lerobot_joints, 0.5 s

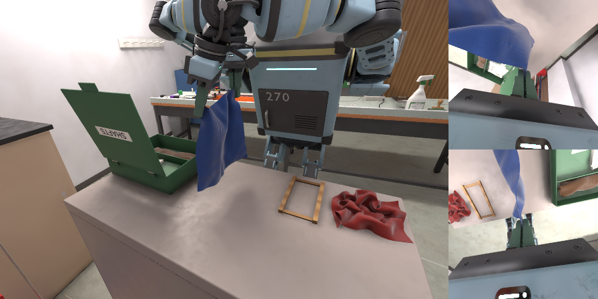R joints 152 34 -101 120 121 -84 82, 368 -113 298, 0 0 -100, 0 -100 0, 2. L joints 138 -5 -103 52 128 -76 163, 562 -113 296, -1 -34 -94, 94 31 -12, 2. Torso joints 418. Base. Camera 943 169 420, -78 -45 -44, -48 88 -5
{"right_j1.pos": 151.9, "right_j2.pos": 34.1, "right_j3.pos": -100.7, "right_j4.pos": 120.4, "right_j5.pos": 120.9, "right_j6.pos": -84.4, "right_j7.pos": 81.8, "right_grip.pos": 2, "left_j1.pos": 137.6, "left_j2.pos": -5.1, "left_j3.pos": -103.3, "left_j4.pos": 52.3, "left_j5.pos": 128.5, "left_j6.pos": -76.2, "left_j7.pos": 163.4, "left_grip.pos": 2, "t1.pos": 418.0, "forward.pos": 0.0, "left.pos": 0.0, "turn_left.pos": 0.0}

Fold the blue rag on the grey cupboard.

{"right_j1.pos": 152.1, "right_j2.pos": 34.3, "right_j3.pos": -100.5, "right_j4.pos": 121.8, "right_j5.pos": 121.0, "right_j6.pos": -83.8, "right_j7.pos": 83.5, "right_grip.pos": 0, "left_j1.pos": 136.9, "left_j2.pos": -5.6, "left_j3.pos": -103.2, "left_j4.pos": 50.8, "left_j5.pos": 128.0, "left_j6.pos": -76.2, "left_j7.pos": 162.4, "left_grip.pos": 2, "t1.pos": 418.0, "forward.pos": 0.0, "left.pos": -0.1, "turn_left.pos": 0.0}
